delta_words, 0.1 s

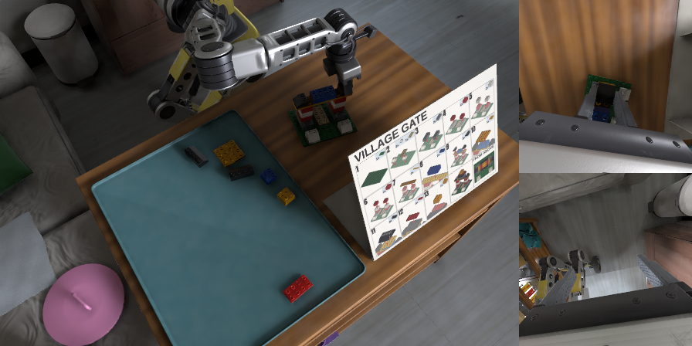R -697 848 1261, 0 100 0, -56 0 83, 110. L 192 841 759, 20 98 6, 31 0 -95, 30. Base. Camera 1735, -4 86 51, 100 4 0

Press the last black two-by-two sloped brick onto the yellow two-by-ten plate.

R right 0 L right 0 tipaway 0 open 10 B500500500
